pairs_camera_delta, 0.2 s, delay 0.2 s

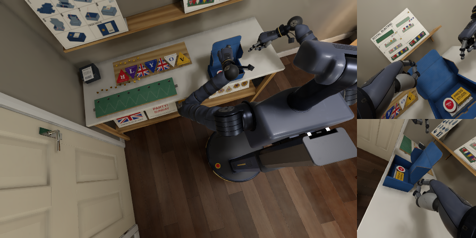R 538 -463 1072, -6 35 93, -100 -9 -3, 0, tips 33 78 95, 29 110 121, 6 40 64, -10 38 59, -22 37 55. L 275 -359 940, 8 -16 98, 7 98 16, 0, tips 33 -78 94, 29 -110 121, 6 -40 64, -10 -38 59, -22 -37 55. Base. Camera 1806, -10 -31 -94

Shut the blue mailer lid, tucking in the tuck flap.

R: position x=-10 y=-39 z=+14 rotation rx=+2.1 ry=-4.7 rz=-4.5 thumb thumb_x=+0 thumb_y=+0 thumb_z=+0 index index_x=+0 index_y=+0 index_z=+0 middle middle_x=+0 middle_y=+0 middle_z=+0 ring ring_x=+0 ring_y=+0 ring_z=+0 little little_x=+1 little_y=+0 little_z=+1 | L: position x=+1 y=+0 z=+1 rotation rx=+0.0 ry=+0.1 rz=+0.0 thumb thumb_x=+0 thumb_y=+0 thumb_z=+0 index index_x=+0 index_y=-1 index_z=+0 middle middle_x=+0 middle_y=+0 middle_z=+0 ring ring_x=+0 ring_y=+0 ring_z=+0 little little_x=+1 little_y=+0 little_z=+1 | base forward=+0 left=+0 turn_left=+0.0
